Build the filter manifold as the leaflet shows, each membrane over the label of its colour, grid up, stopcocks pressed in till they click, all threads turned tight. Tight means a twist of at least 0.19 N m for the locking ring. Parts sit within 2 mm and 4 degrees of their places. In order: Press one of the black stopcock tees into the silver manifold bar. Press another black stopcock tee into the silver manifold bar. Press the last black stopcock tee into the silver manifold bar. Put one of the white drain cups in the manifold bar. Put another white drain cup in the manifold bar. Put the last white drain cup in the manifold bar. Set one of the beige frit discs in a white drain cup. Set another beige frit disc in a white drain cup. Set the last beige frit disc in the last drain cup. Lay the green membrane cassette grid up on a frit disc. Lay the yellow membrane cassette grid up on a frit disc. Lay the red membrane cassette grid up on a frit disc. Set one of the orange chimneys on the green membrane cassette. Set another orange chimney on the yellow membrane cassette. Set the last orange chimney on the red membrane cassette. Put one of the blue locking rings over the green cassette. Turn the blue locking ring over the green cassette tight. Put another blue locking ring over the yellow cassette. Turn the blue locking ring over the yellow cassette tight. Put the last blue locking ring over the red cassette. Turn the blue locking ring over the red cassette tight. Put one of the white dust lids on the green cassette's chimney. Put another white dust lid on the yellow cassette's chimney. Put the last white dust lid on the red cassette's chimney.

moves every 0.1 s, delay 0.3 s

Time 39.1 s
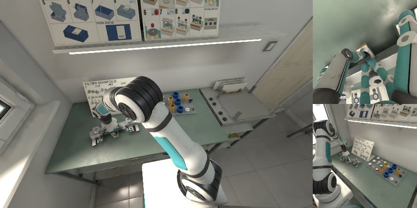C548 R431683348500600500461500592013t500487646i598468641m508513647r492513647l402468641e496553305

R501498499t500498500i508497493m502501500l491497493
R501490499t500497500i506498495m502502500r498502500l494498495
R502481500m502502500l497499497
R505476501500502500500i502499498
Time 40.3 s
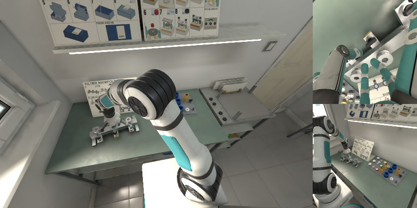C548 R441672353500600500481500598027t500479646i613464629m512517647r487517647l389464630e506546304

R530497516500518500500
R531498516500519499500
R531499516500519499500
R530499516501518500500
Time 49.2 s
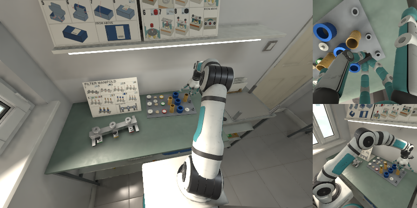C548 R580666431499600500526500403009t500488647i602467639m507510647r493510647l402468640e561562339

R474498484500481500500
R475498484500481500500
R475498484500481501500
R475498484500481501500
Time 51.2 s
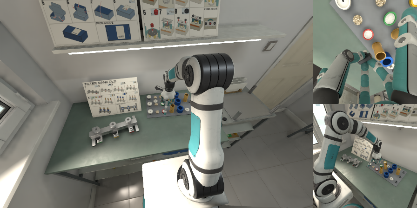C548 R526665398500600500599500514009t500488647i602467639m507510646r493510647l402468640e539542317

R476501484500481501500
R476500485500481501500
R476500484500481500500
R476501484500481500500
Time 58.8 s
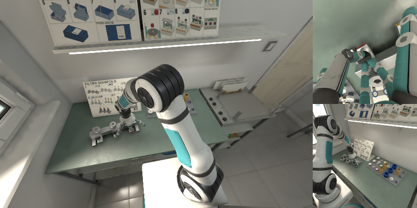C548 R458683358500600500458500591014t500486647i602467639m508513647r491512648l402468640e509547309

R501495499t500497500i504499496m502502500r498502500l493497494
R501486499t500494500i504499496m503505500r496505500l495498495
R502479501500501500500t500491500i506498494m505507500r495507500l497499497
R505476503t500489500i508498493m506509500r494509500l498499498
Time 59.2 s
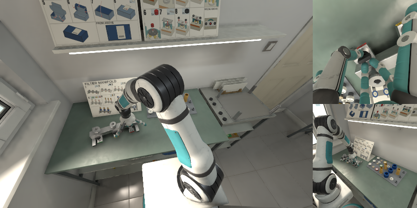C548 R458683358500600500458500591022t500481646i607465635m511516647r489515647l393466634e509547309

R510479511500501500500t500489500m507509500r494509500
R517485520500502500500t500493500i504499496
R524491529500504500500r497504500
R530495535500505500500
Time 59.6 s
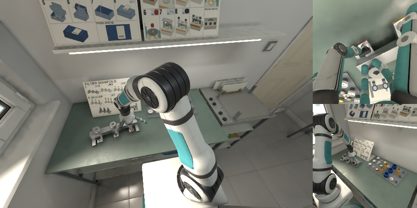C548 R458676359500600500459500591039t500472646i609465633m516522647r484522647l388464630e512544306

R533498538500504500500
R534500539500504500500
R534502539501505500500
R533505539501505499500
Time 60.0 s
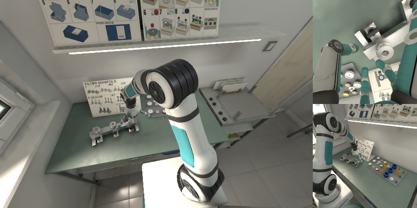C548 R468671371500600500464500593054t500465646i612464629m520528647r480528647l387463629e517543310

R531506537501504499500
R529507534501504500500
R524506527500504500500
R518504519
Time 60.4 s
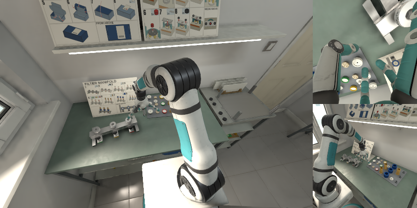C548 R482672388500600499470500595054t500465646i613464629m521528647r480529647l387463629e521547318

R510502512501501500500
hold
R501499500
hold
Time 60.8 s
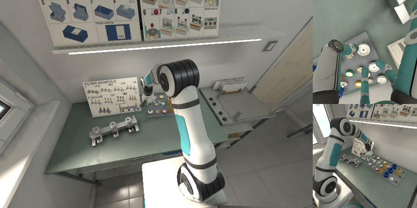C548 R491675400500600499474501597054t500465646i613464629m521528647r480529647l387463629e524551325

hold
R502509499
R502519499
R502528499
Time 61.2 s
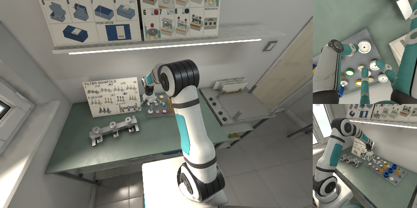C548 R492676402500600500475500597054t500465646i613464629m521528647r480529647l387463629e524552326

R502531499
R502527499
R501518499
R501508499
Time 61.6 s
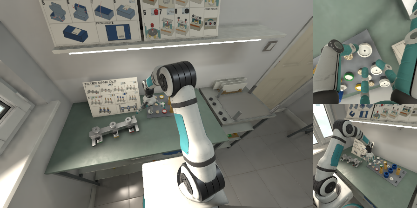C548 R493683402500600500475500597054t500465646i613464629m521528647r480529647l387463629e523555329

R501502499
hold
Rt500501500m499498500r501498500
Rt500505500m497496500r503496500
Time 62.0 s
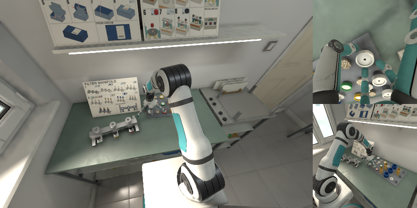C548 R493692401500600500475500597054t500465646i613464629m521528647r480529647l387463629e521559333

Rm497496500r503496500
Rt500505500m497496500r503496500
Rt500505500m497496500r503496500
Rt500505500m497496500r503496500
Rt500505500m497495500r503496500
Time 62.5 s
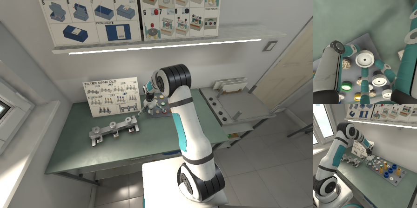C548 R493692402500600500475500597047t500469646i613464629m519525647r482526647l387463629e521559333

Rt500501499m499498499r501499499
Rt500504498i497500503m497496498r502496498l502501503
Rt500506497i494501505m496496497r503496497l505502505
Rt500507497i494502505m496495497r503496498l506502505
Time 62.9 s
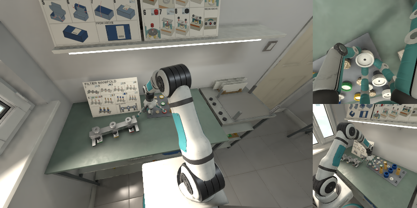C548 R493692402500600500475500597039t500473647i613464629m516522648r484522647l387463629e521559333

Ri494502505l506502505
Ri494502505l506502505
Rt500506498i494502505l506502505
Ri494502504l506502504
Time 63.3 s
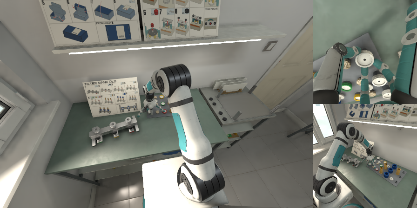C548 R493692401500600500475500597038t500473646i607465634m516522647r484522646l393465634e521559333

R501498499l505502503
R501490499i497501502l504501502
R501482499i496501502l505502503
R498475498
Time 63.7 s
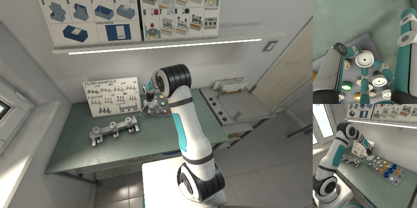C548 R493692401500600500475500597038t500473647i600467640m516522647r484522646l400467639e521559333

R493471495500498500500
R482471489500495500500i497501501l503501501
R471473483500492500500
R463475479500490500500
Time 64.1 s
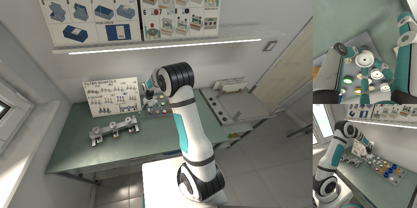C548 R492684401500600500475500597038t500473647i595469642m516522647r484522646l405469642e522556330

R459477476500489500500
R456482474500489500500
R454487474500489500500
R454490474500488500500
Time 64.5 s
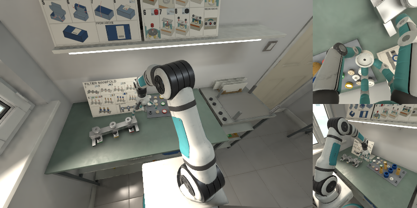C548 R478673394500600500463500593038t500473647i593470643m516522647r484522646l407470643e519550323

R454490474499488501500
R453491473499488501500
R453492473500488500500
R453493473500488500500
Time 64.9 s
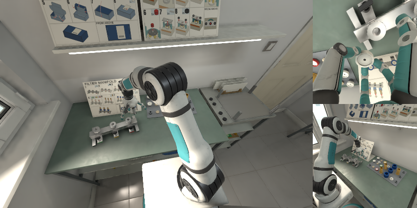C548 R458668383501600501447500585038t500473647i593470643m516522647r484522646l407470643e513549316

R453494473500488501500
R453494473500487501500
R454494473500487501500t500507497m498495498
R454494473500488500500
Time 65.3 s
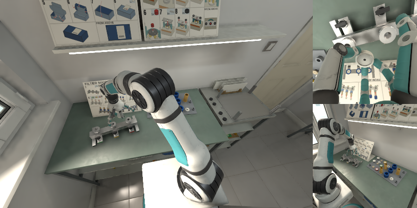C548 R437665371501600500433500574038t500473647i593470643m516522647r484522646l407470643e504551312

R454494474500488500500
R456494475500489501500
R461495477499490501500
R471495483499492501500
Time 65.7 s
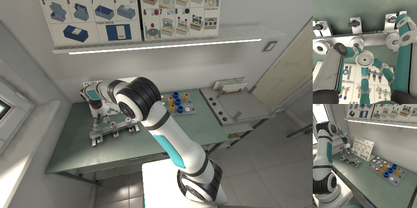C548 R417663360501600501420500560038t500473647i593470643m516521647r484522646l407470643e495556308

R481496488500495501500
R491497493
R498499497500499500500
R501499500
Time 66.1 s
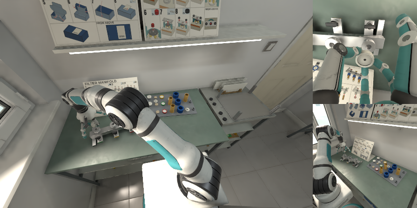C548 R401661352500600500412500548038t500473647i593470643m516521647r484522646l407470643e486563306

Rm496496498
hold
hold
R501508499
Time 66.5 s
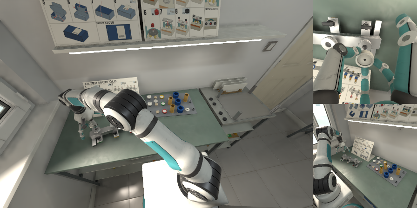C548 R400661350501600500412500547038t500473647i593470643m516521647r484522646l407470643e485564305

R501517500500500501500
R502520500
R502515500
R502511499
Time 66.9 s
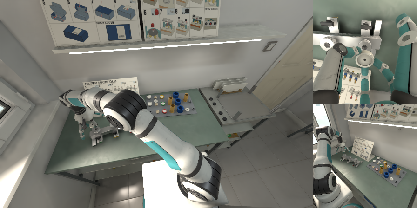C548 R399665351500600500412500547038t500474646i593470643m516522647r484522646l407470643e484566306

R501509499
R501509499
R501510499
R502509499
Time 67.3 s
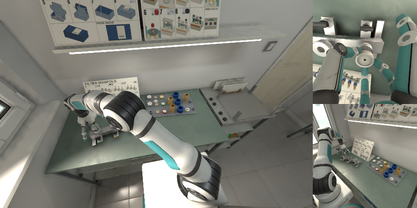C548 R400671351500600500412500547038t500474646i593470643m516522647r484522646l407470643e483567306

R502506499
R501502499
R501499499
hold
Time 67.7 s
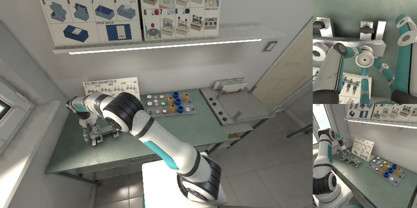C548 R400675351500600500412500547038t500474646i593470643m516522647r484522646l407470643e482569307

hold
Rt500503499m499498499r502498499
Rt500501500m500499500r500499500
Rt500499500m500501500r500501500
Rm500501500r499501500
Rt500499500m500501500
Rt500499500m501501500r499501500
Rt500495500i501500499m503504500r497504500l499500499
Ri510497495r498503500l491497495
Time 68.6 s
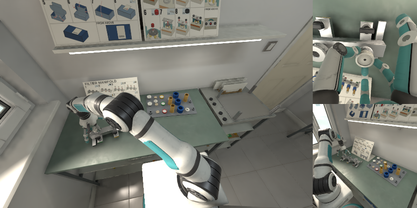C548 R400675351500600500412500547041t500472647i593470643m517523647r483523647l407470643e482569307

Ri514496491l486495491
Ri512496492m501501500
R501494499t500498500i510497492m501501500r498502500l491497493
R501485499i507498494l494498495
R503477501i505498496r499502500l495499496
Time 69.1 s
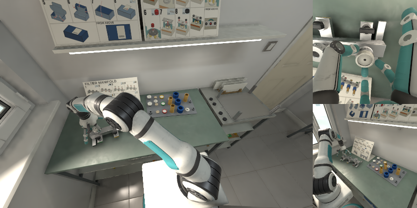C548 R400675351500600500412500547050t500467647i605466636m519527647r481526647l396466636e482569307

R507474504l497499498
R515479510500501500500l498499498
R525488518500502500500l498499499
R535495526500502500500
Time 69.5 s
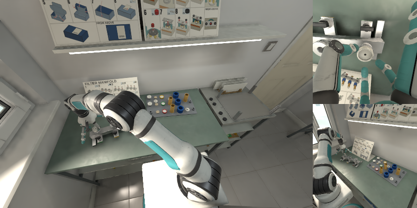C548 R401668352500600500412500547053t500465647i613463629m520528647r480528647l389464630e484566306

R541496532500502500500
R544496533500502500500
R545497533501502500500
R545497534501503499500
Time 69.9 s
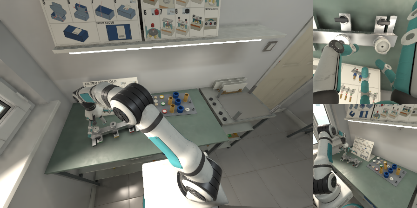C548 R412665360499600500413499549053t500465647i613463629m520528647r480528647l387463629e489561308

R544497534500503499500
R544498534500502500500
R545497534500502500500
R545496534500503500500
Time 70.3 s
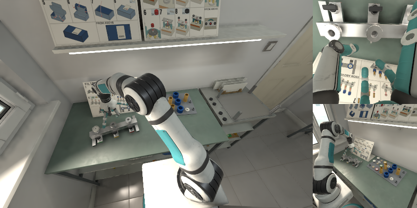C548 R430664376500600500415500552053t500465647i613463629m520528647r480528647l387463629e498556313

R545497533
R544498533501502499500
R544497534501503499500
R545497534500503500500
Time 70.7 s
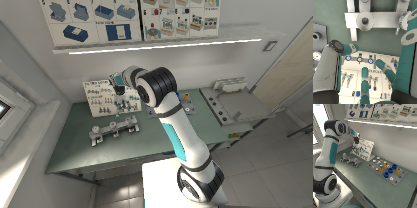C548 R449663391499600500417499555053t500465647i613463629m520528647r480528647l387463629e507554319

R545497534500502500500
R543501533501502500500
R541509531501502500500
R537517528500502500500
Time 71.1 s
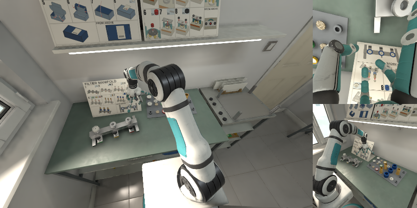C548 R470662408499600500419500559053t500465647i613463629m520528647r480528647l387463629e516556327

R532524524500502499500
R525525518
R517521512501501500500
R510513506
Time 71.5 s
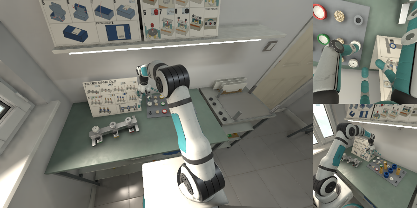C548 R484668419499600500421500561053t500465647i613463629m520528647r480528647l387463629e520560333

R504505501
hold
hold
hold
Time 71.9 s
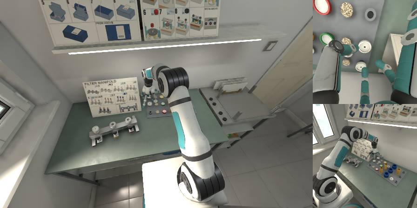C548 R490676424500600500421500562053t500465647i613463629m520528647r480528647l387463629e522565339

R501505500500503500500
R501512500500505500500
R501518499500507500500
R501520499500508500500
R501522499500507500500
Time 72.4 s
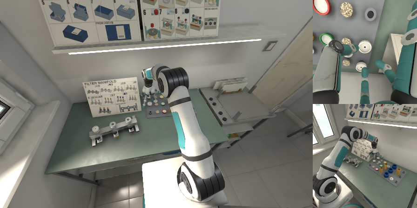C548 R490677424500600500422500563053t500465647i613463629m520528647r480528647l387463629e522566339

R500522500500504500500
R501519499500502500500
R501513499
R501506499
